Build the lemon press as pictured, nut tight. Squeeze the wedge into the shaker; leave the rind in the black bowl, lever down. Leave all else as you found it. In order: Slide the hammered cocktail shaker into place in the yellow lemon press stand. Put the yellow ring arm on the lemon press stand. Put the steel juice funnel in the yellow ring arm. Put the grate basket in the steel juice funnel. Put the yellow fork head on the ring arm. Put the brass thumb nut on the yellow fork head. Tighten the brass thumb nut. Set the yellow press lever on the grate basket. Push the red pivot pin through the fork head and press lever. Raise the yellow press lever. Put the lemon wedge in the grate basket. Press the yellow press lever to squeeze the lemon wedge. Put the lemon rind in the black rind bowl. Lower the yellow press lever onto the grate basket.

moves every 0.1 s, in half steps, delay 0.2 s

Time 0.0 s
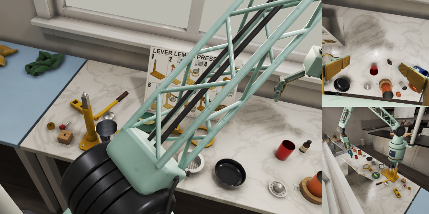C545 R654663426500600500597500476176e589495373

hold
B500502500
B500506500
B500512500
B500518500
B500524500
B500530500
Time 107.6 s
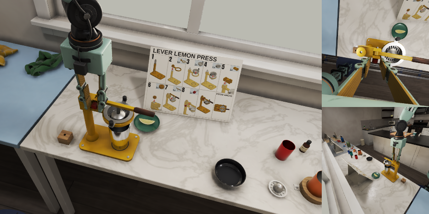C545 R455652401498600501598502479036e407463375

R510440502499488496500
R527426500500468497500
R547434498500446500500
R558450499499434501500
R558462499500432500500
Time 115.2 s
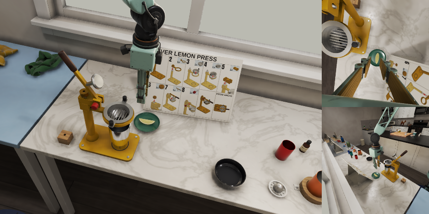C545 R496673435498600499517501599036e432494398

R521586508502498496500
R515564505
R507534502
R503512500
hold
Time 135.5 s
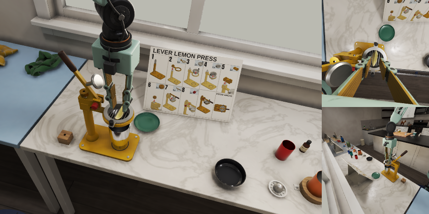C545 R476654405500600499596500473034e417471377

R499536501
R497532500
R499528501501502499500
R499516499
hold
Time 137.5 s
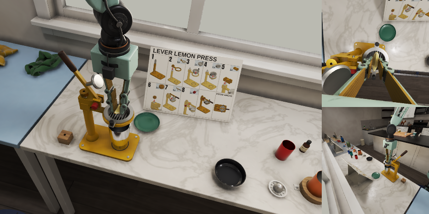C545 R475658405501600500596500472021e419473378

hold
R526488493500494500500
R556476484500488500500
R582474475501482501500
R598480471500480500500
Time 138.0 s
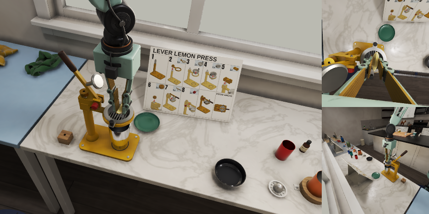C545 R479656404501600500597499475021e420473378

R608482470500478500500
R608484470499478499500
R608488467500478497500
R609492469499478496500
R611496467499478496500
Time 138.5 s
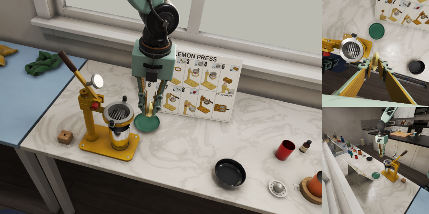C545 R506651396498600500600502495021e430479371

R609500469499478496500
R609502469500478497500
R609506469500478494500
R608520470500478494500
R602532470500478494500
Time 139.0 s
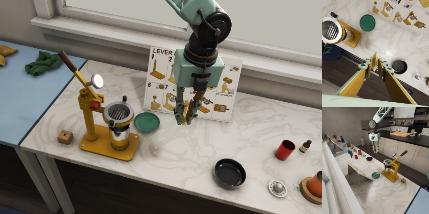C545 R536650388497600500599503516021e445493365

R596552472500480494500
R586568476500482494500
R578584479500484494500
R569592481499486493500
R565594482499488493500
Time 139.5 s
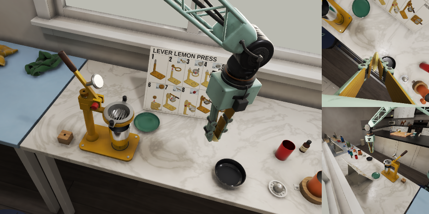C545 R561662380497600500594503535021e462515361

R565592482502488493500
R566594481502486493500
R563592483500488494500
R553576487500490494500
R540558491500492494500
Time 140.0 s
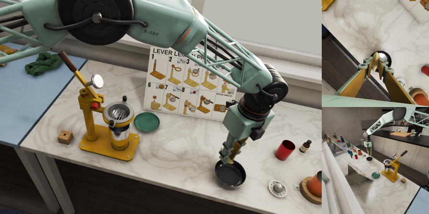C545 R579686375497600500589502546021e476545358

R522530494
hold
hold
hold
R501500501500500497500
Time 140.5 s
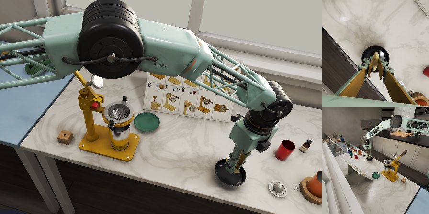C545 R585697373499600500586501550021e481563357

hold
R500510500
R500530500
R500546500
R501548501
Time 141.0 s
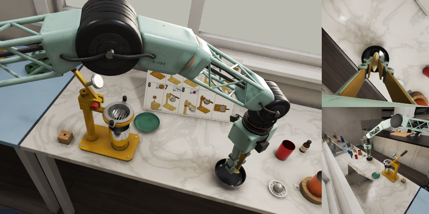C545 R586698373500600500586500550021e481561357

R500542500
R500532500
R500518500
hold
hold
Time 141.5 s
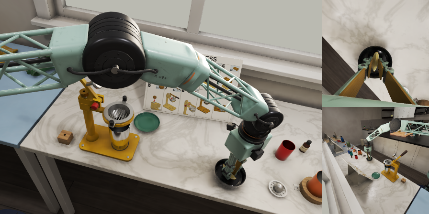C545 R586709373500600500586500550021e482570357

hold
hold
hold
R500500500500500500515
hold
